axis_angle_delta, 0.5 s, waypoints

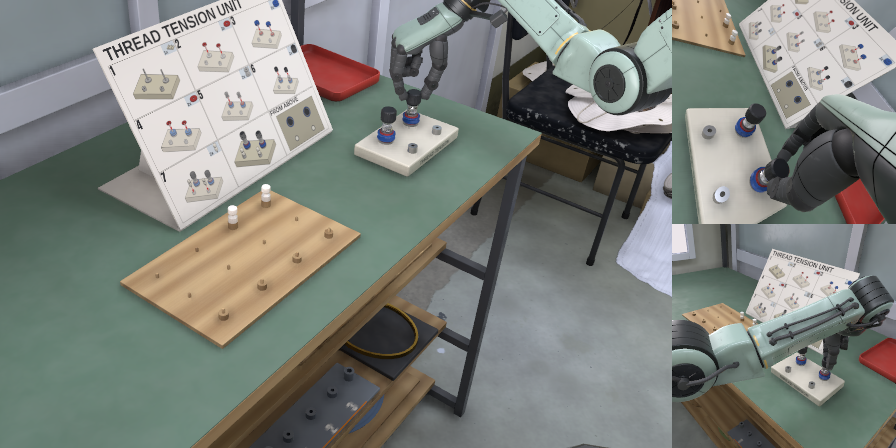R 679 -87 94, 0 0 -100, 68 73 0, 12, tips 18 34 149, 21 76 150, 8 54 84, -13 50 74. Camera 4 1029 721, 48 -64 -59, -77 -63 6

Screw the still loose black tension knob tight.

position: 0.0 0.1 0.1; rotation: 0.00 -0.21 0.98 0.7; gripper: 1.5; thumb: -1.2 0.0 0.0; index: 1.4 0.1 0.0; middle: 0.0 0.0 0.0; ring: 0.0 0.0 0.0
